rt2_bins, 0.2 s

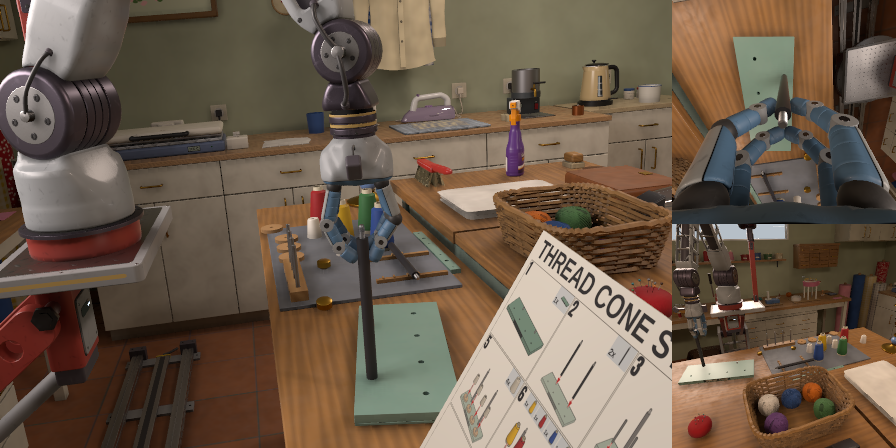R 609 -170 202, 1 -1 -100, -99 17 -1, 11, tips 19 -14 147, 18 13 146, -18 6 144, -18 -6 144. Base. Camera 487 -947 458, 11 96 -27, 99 -14 -8

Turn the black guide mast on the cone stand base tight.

0 127 128 128 128 128 137 231 128 127 127 128 130 128 128 129 127 128 126 128 128 128 128
